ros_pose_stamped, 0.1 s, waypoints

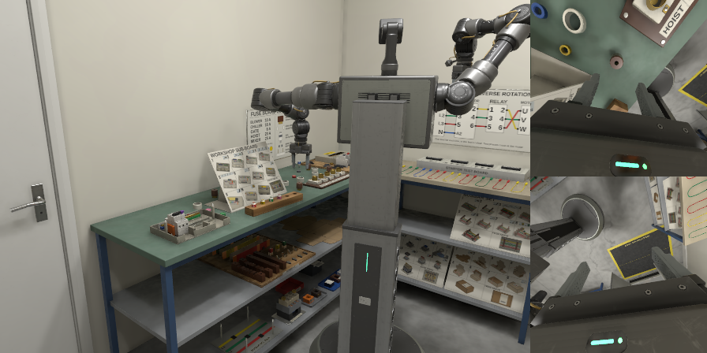R 420 -259 531, 0 0 -100, 90 -44 0, 110. L 338 482 138, 0 0 -100, 2 -100 0, 65. Base. Camera -1642 -279 635, 87 43 -25, 44 -90 -1
right_pose: {position: {x: 0.4197, y: -0.2594, z: 0.5310}, orientation: {x: -0.847, y: -0.531, z: 0.001, w: 0.001}}
right_gripper: {position: 0.1100}
left_pose: {position: {x: 0.3381, y: 0.4818, z: 0.1381}, orientation: {x: -1.000, y: -0.009, z: 0.001, w: 0.000}}
left_gripper: {position: 0.0649}
base: {forward: 0.0000, left: 0.0000, turn_left: 0.000}

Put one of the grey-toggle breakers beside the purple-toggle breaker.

right_pose: {position: {x: 0.4199, y: -0.2597, z: 0.5309}, orientation: {x: -0.847, y: -0.531, z: 0.002, w: 0.001}}
left_pose: {position: {x: 0.3376, y: 0.4821, z: 0.1385}, orientation: {x: -1.000, y: -0.006, z: 0.001, w: 0.001}}
base: {forward: 0.0941, left: -0.0030, turn_left: -0.068}
